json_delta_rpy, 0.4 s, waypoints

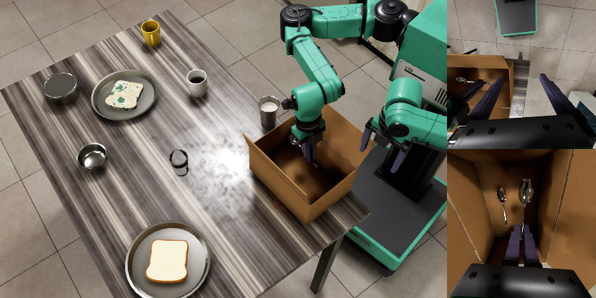R 443 -147 118, -2 15 -99, -97 24 6, 7. L 390 15 224, 0 0 -100, 0 100 0, 80. Camera 1063 211 1191, -37 -43 -83, -70 71 -5

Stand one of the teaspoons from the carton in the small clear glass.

{"right": {"position": {"x": 34.9, "y": -71.9, "z": 91.5}, "rotation": {"roll": 17.2, "pitch": -0.6, "yaw": -20.1}, "grip": 0.00}, "left": {"position": {"x": 0.1, "y": -0.4, "z": -0.1}, "rotation": {"roll": 0.0, "pitch": -0.1, "yaw": 0.0}}}
